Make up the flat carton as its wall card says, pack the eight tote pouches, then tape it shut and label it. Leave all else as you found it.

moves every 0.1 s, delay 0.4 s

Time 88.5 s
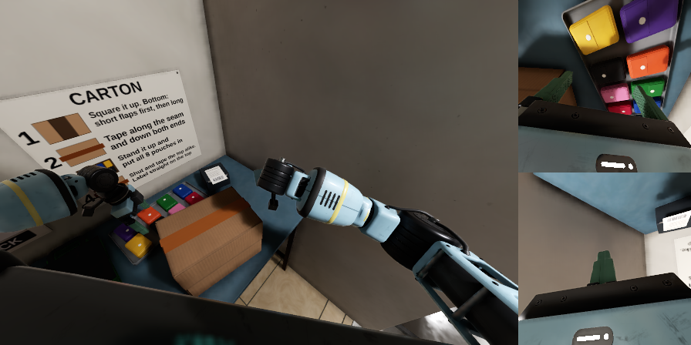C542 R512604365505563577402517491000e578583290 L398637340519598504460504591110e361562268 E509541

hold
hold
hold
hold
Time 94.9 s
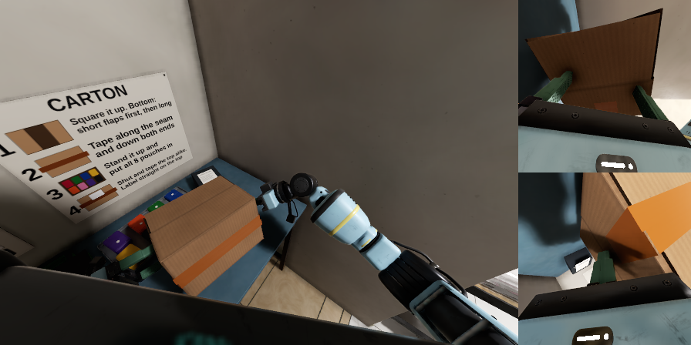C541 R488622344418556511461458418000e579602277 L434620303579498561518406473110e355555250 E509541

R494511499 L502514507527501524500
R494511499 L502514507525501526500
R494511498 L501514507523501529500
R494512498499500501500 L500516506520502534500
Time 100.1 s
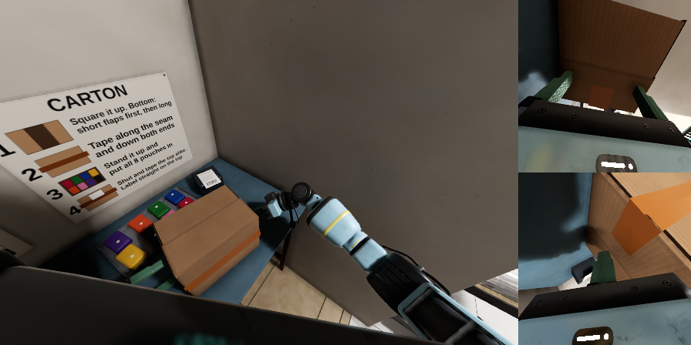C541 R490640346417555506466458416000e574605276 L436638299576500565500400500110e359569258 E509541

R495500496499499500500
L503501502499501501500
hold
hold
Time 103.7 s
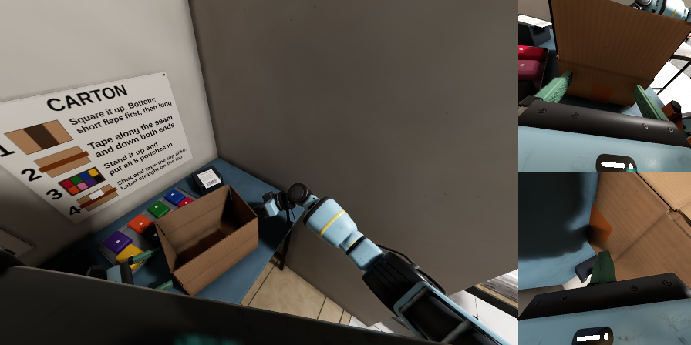C541 R491639351417555510462458417000e572603277 L428637301578521559561500421110e355557251 E509541

hold
hold
hold
L500500500
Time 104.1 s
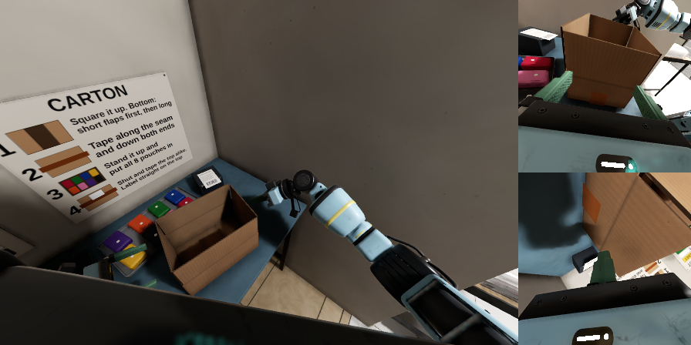C541 R492628352417555510462458417000e575601280 L425627299578521559561500421110e353546245 E509541

hold
R499500500
hold
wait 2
R500500499499498500500 L477512515497488501461
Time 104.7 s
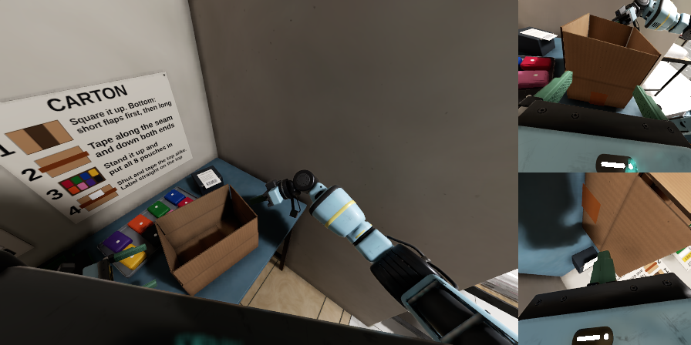C541 R492628352417555510462458417000e575601279 L425627299578521559561500421110e354547245 E509541

R500500498498495500500 L455524529494476503500
R500500499498494500500 L448527531493471504500
R500500499498494500500 L451524528494470505500
R500500499498495500500 L457520525494469505500
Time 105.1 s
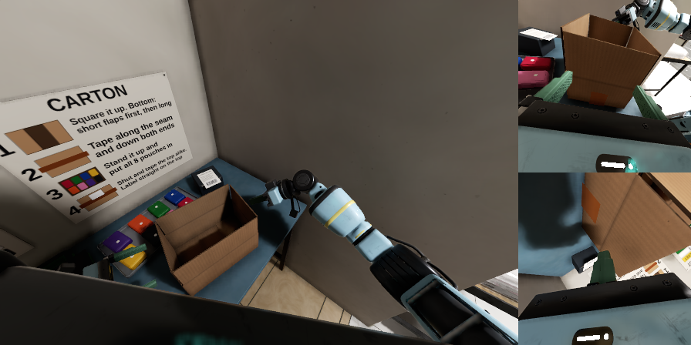C541 R492628352417555508463457417000e575600280 L421629301574522564566499425105e353547245 E509541

R500500498498495500500 L462517521493469506500
R500500498499496500500 L467514516492470506500
R500500499499496500500 L471511513492470506500
R500500500499497500500 L476508509492470506500
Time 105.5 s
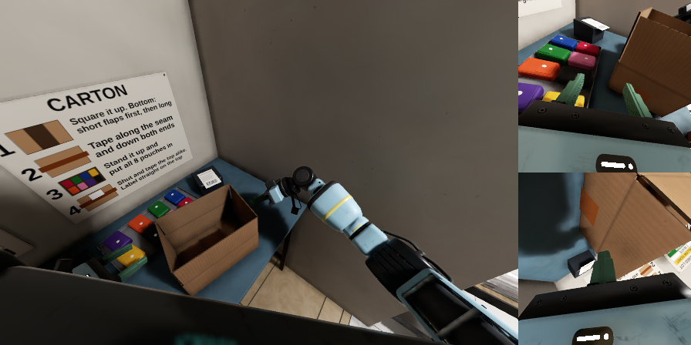C541 R492628352417555500471455416000e572598282 L401639314539533586591498459071e354551247 E509541

R500500500499498499500 L480505506491470506500
R501501499500498499500 L484503502490470505500
L488501500489470503500
R500500500 L491500497488471501500
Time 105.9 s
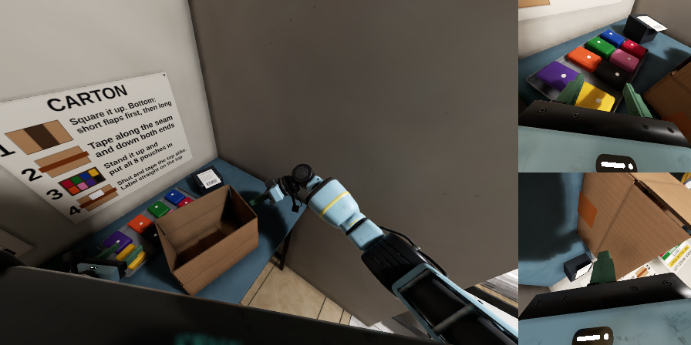C541 R492628351417555494476453415000e570596284 L388644320496545589600504502071e354554250 E509541

L494498495488471499500e506509519
R500500501500501500500 L498497492487472496500
R500500501500502500500 L500496492487473493500
R500501500500503500500 L502497490486475488500
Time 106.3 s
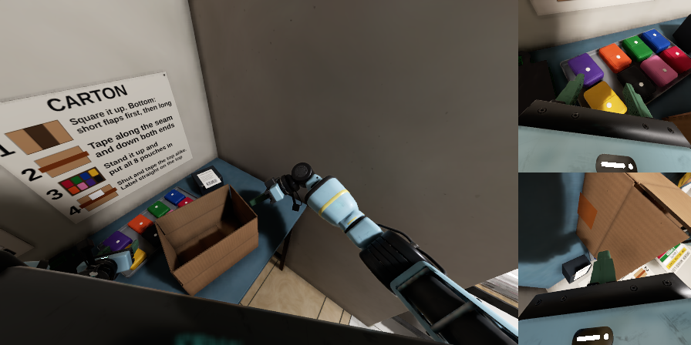C541 R492628351417556492477454415000e569595284 L383645320459558570590512543071e356559255 E509541

R500500500501503500500 L504496491486476485500
R500500501501504500500 L504497491487478482500
R500500501502505500500 L505499493488481478500
R500500501502505500500 L503499495490485475500
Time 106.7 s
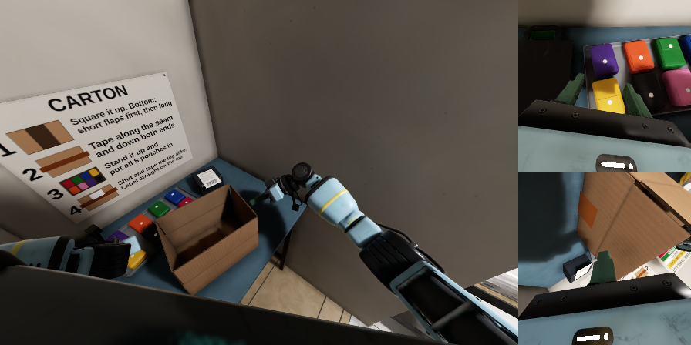C541 R492628352417556495474454415000e570596284 L383643316445577533566515574071e358560261 E509541

R500500501502506500500 L503500497492488473500
R500501502502506500500 L501501500494491471500
R500500502502506501500 L499501502496494472500
R500500501501504501500 L499501502498496482500
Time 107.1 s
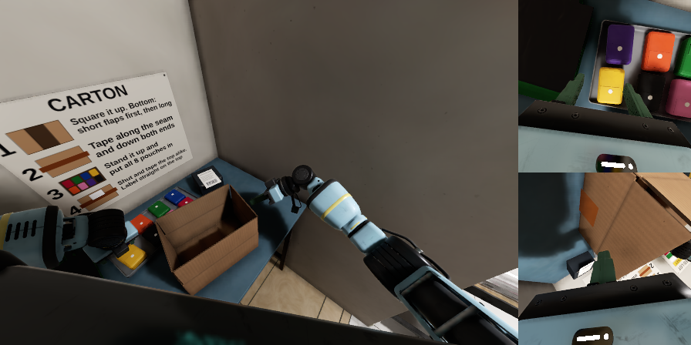C541 R492628352417556502469456416000e573598282 L384643313464593509551512585071e357556259 E509541

R500500500 L500501501
L501500500
hold
L501502500
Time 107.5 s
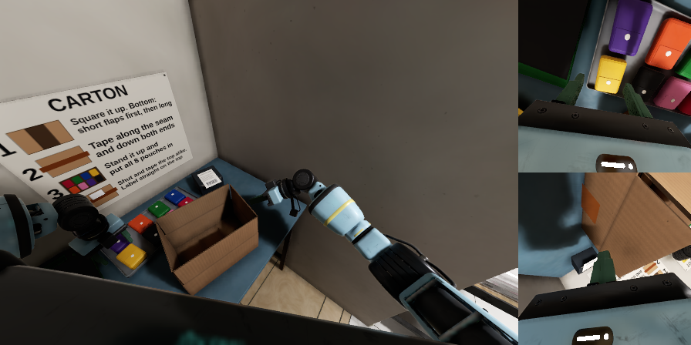C541 R492628353417555510462458418000e575601280 L385643314499600500545500589071e355551253 E509541

L504513503
L508525506500499500500
L507532505
L504531503500499500469
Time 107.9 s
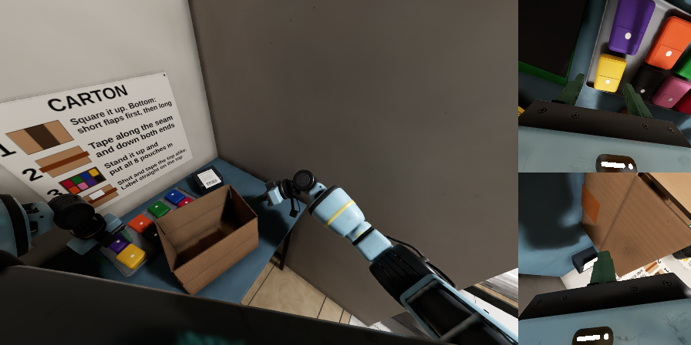C541 R492628353417555510462457418000e575601280 L385644314500600500545500590071e355551253 E509541

R500500500 L503519504
L503507505
L502506505
L501510502
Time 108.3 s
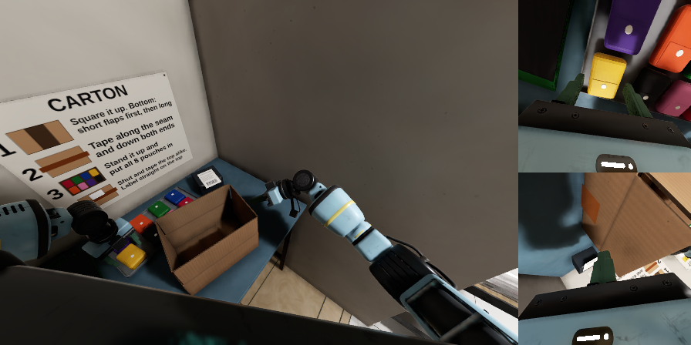C541 R492628353417555510462457418000e575601279 L388657316500600499543500590056e357557259 E509541

L500509500
hold
L500502500
L500502500500501500490
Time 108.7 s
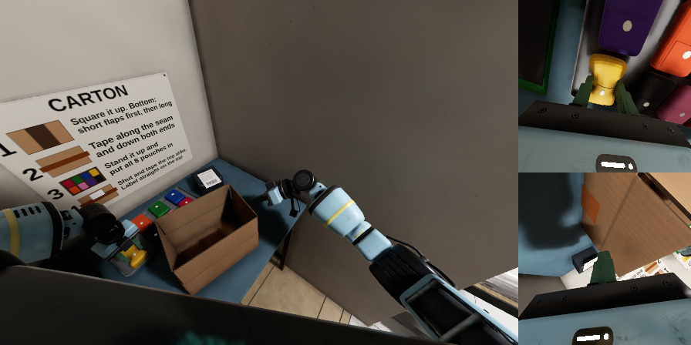C541 R492628353417555510462458418000e575601280 L388659318500600500543500590040e358559262 E509541

L500502500501501500490
L500502500501500500490
L500502500500500500492
hold
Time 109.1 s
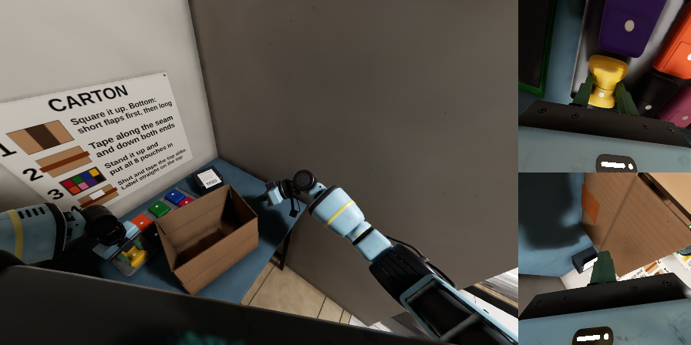C541 R492628353417555510462457418000e575601280 L388660318500600500544500590040e358560262 E509541

hold
hold
hold
L500479497500499500500
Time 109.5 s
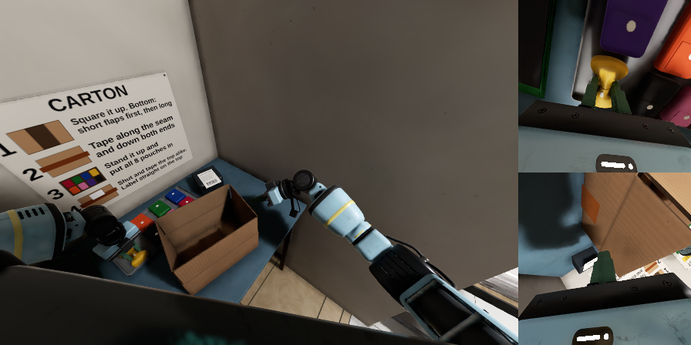C541 R492628353417555510462457418000e575601280 L388660318500600500544500590023e358560262 E509541

L501456495500497500500
L507442497500491500503
L515439498499486499500
L522437501498481499497
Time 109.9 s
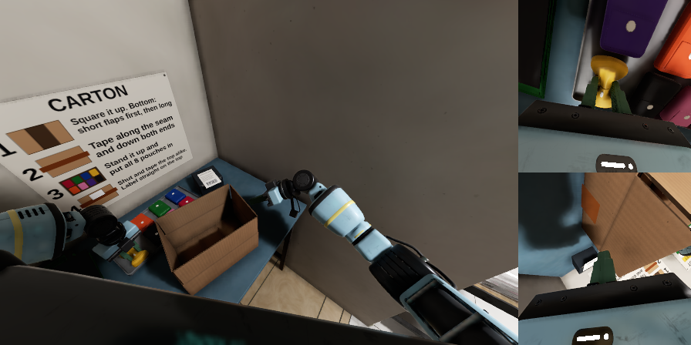C541 R492628352417555509462457418000e575601279 L388657317500600500543500590023e358558261 E509541

L525437502497478499500
L530443502497477499500
L536451503498477499500
L545464504498478500500
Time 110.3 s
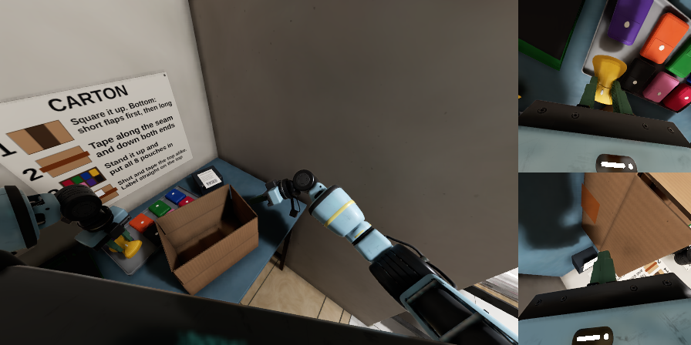C541 R492628353417555510462458418000e575601280 L394631316500600499526501597024e355551254 E509541

L554476504497478500500e512507539
L562488505497477499500
L567495506498477499500
L570500504498477499500
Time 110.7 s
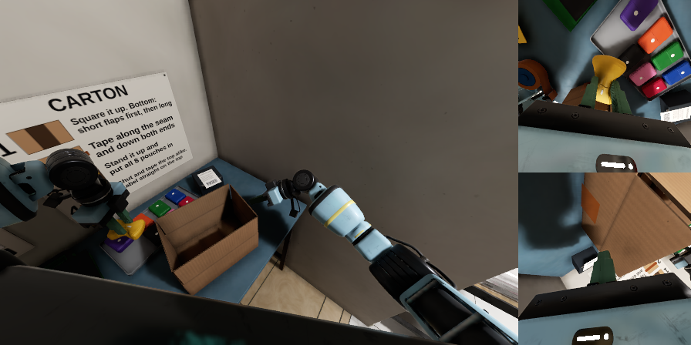C541 R492628353417555510462458418000e575601280 L409610317501600497493503600024e357551261 E509541

L568503504498477499500
L559512503498481499500
L548524502498485500500
L531541500499490500500e522519518
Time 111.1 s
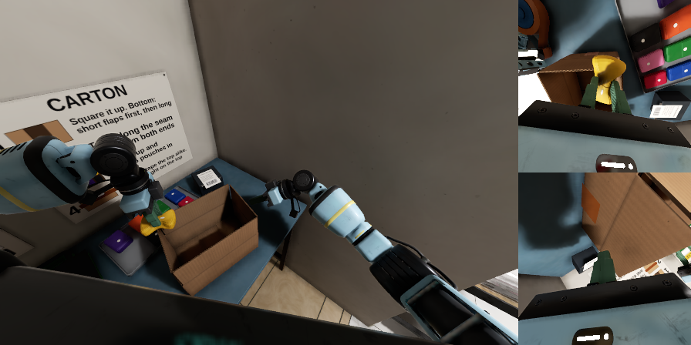C541 R492628352417555510462458418000e575601279 L436606318503600494460506592024e368556282 E509541

L517556499e513522506
L507563497e508526499
L504564496e507527497
L502562496
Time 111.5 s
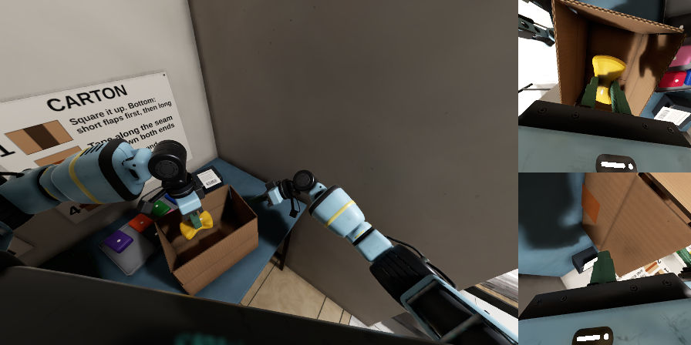C541 R492628352417555510462457418000e575601279 L457616319504600493441508580024e381563296 E509541

L502556497
L501546498
L500534498
L500519499
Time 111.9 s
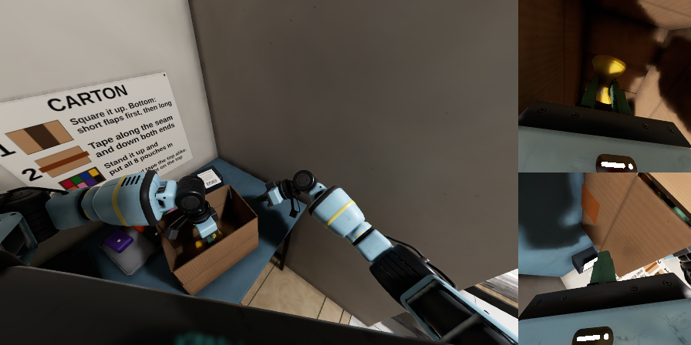C541 R492628352417555509462457418000e575601279 L460643318505600493440509580024e385575296 E509541

hold
hold
hold
L499501500500500500540
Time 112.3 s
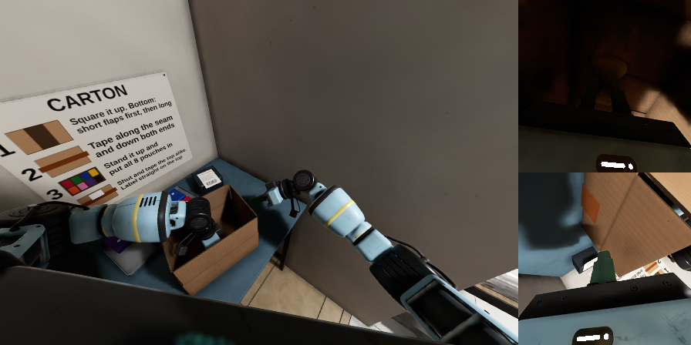C541 R492628352417555510462458418000e575601279 L461658317505600493440509579024e388582295 E509541

L499500500500500500540
L499500500500500500536
hold
hold
hold
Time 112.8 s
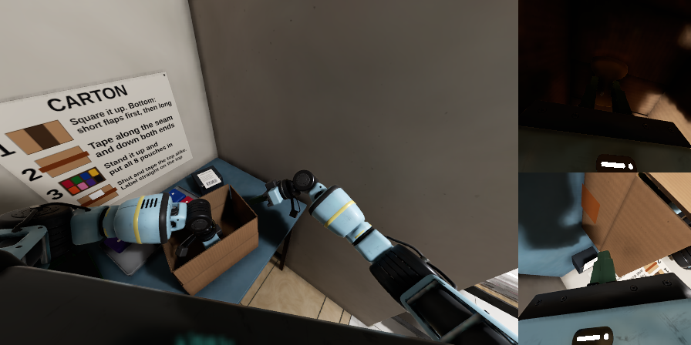C541 R492628352417555510462457418000e575601279 L461659317505600493440509580039e388582295 E509541

L500495501
L499473503
L497448506
L497435506e490469505
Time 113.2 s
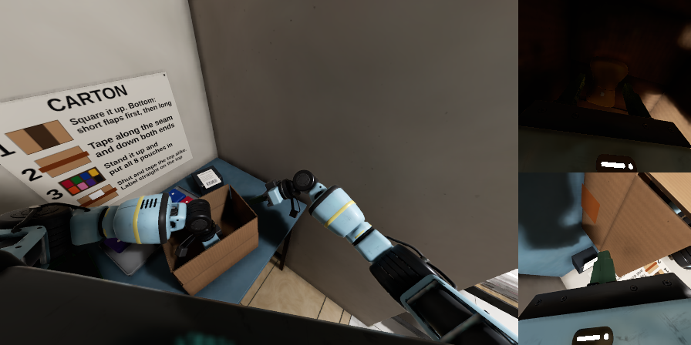C541 R492628352417555510462457418000e575601279 L460658317505600493440509580068e388582295 E509541

L498434505e493469506
L499435505499499500500e495472506
L499436505499500500503e497474506
L494442506500503500500e496476503
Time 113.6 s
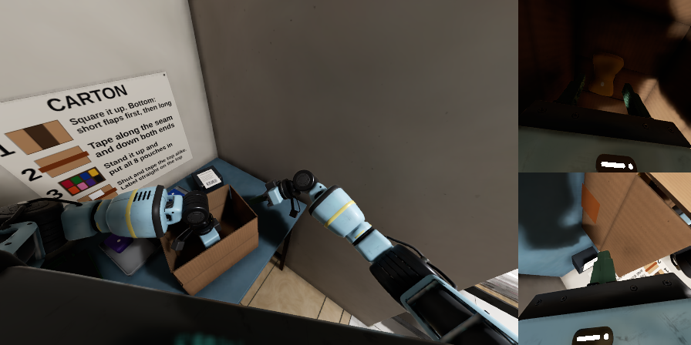C541 R492628352417555510462458418000e575601279 L459640319505600494440508580068e385573296 E509541

L484452507500506500500e491478496
L465475510500513500500
L446495513502520500500
L436506514502524501500
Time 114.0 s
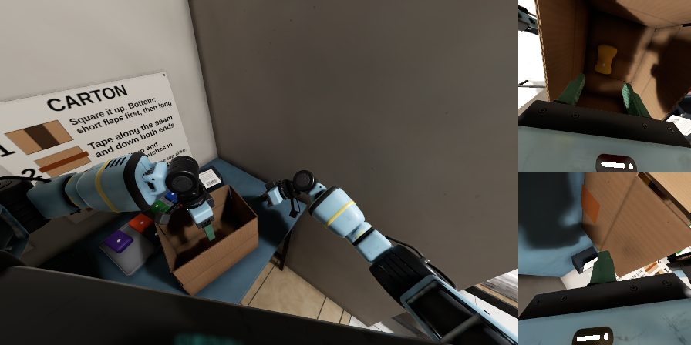C541 R492628352417555509462457418000e575601279 L459616320505600494441508580071e382562297 E509541

L434507515502525501500
L436508514502525501500
L439510513502525501500
L446518512502526501500
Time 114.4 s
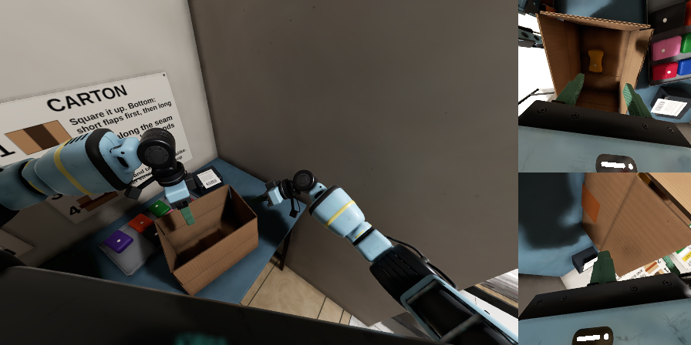C541 R492628352417555509462457418000e575601279 L438607326504600494464507593071e371557287 E509541

L453527510503526501500
L465540507503527500500
L474550505502528501500
L483559503502528501500e502509502
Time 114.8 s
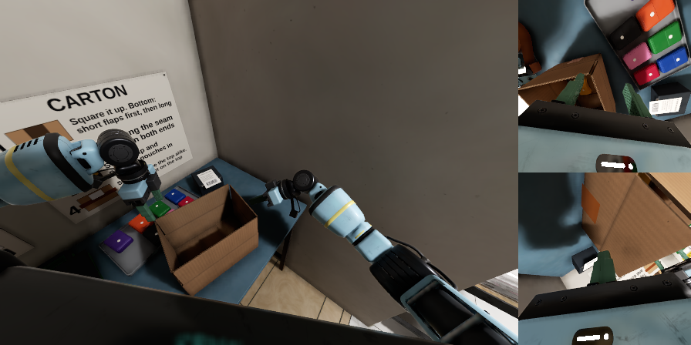C541 R492628352417555510462458418000e575601279 L412612332501600496500504600071e363555274 E509541

L488558502503526500500
L493536501502517500500
L498514499
L501501500
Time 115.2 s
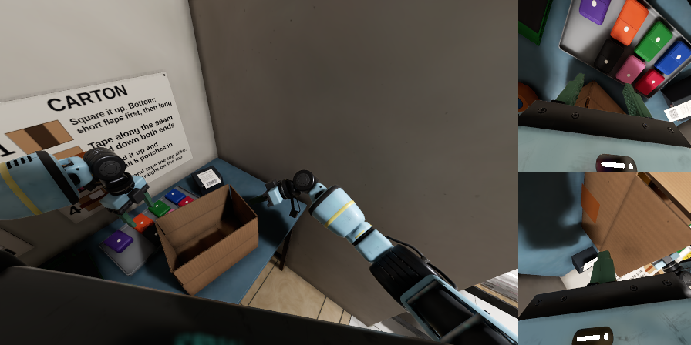C541 R492628352417555510462457418000e575601279 L401630335500600498535502594071e362558271 E509541

hold
L501502500
L502516502500499500500
L504532503500498501500
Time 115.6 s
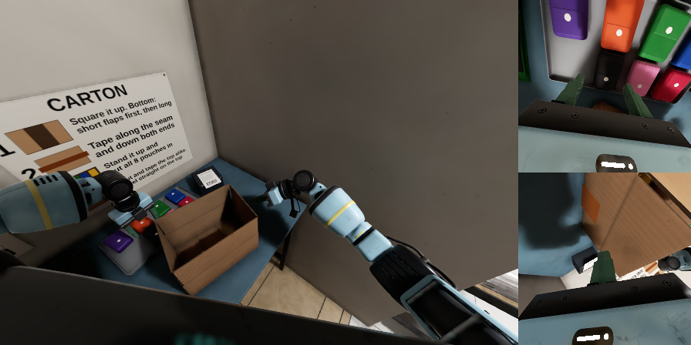C541 R492628352417555510462458418000e575601279 L398643335500600500553500585071e362560272 E509541

L503540503
L501537501
L500523500
hold
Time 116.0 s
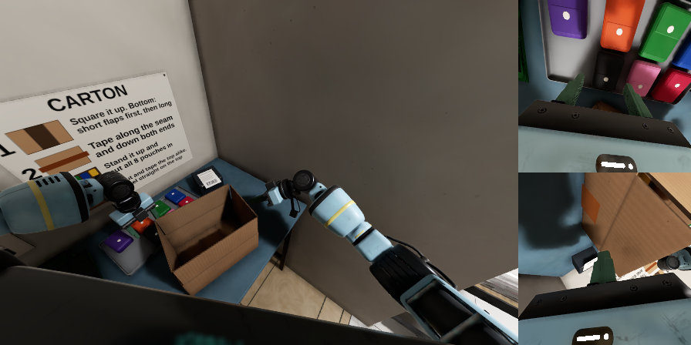C541 R492628352417555510462458418000e575601279 L399647336500600500552500585071e364563274 E509541

hold
L500500500500500500460
L500500500500500500460
L500500500500500500460
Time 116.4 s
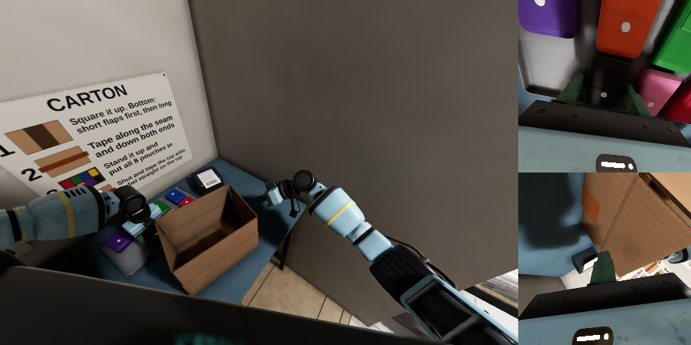C541 R492628352417555510462457418000e575601279 L400660336499600500551500586071e367568277 E509541

hold
hold
L500500500500500500460
hold
hold
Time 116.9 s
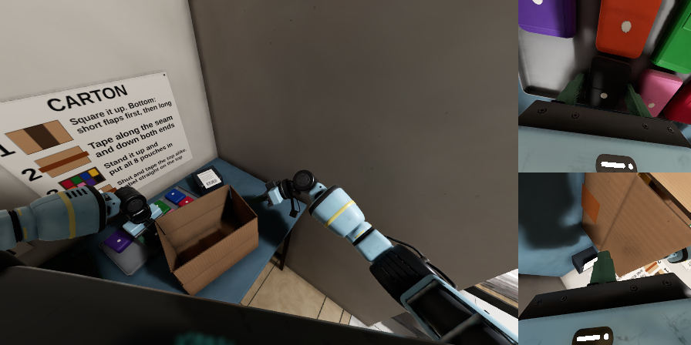C541 R492628352417555510462457418000e575601279 L400660336499600500551500586066e367568277 E509541

L500500500500500500497
hold
hold
hold
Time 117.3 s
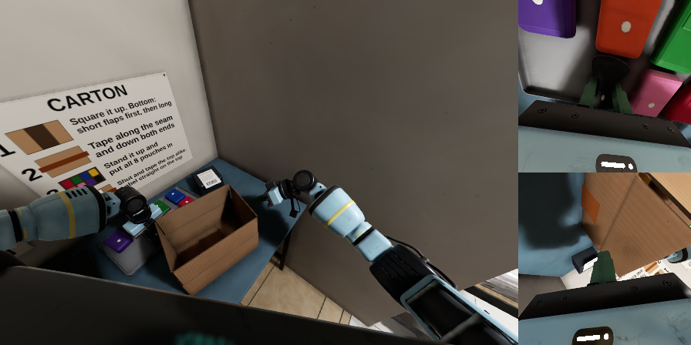C541 R492628352417555510462457418000e575601279 L400660336499600500551500586027e367568277 E509541

L500478500500499500500
L501455500500498500500
L504441501500492499500
L508440499499486499500
L510438499498482499500
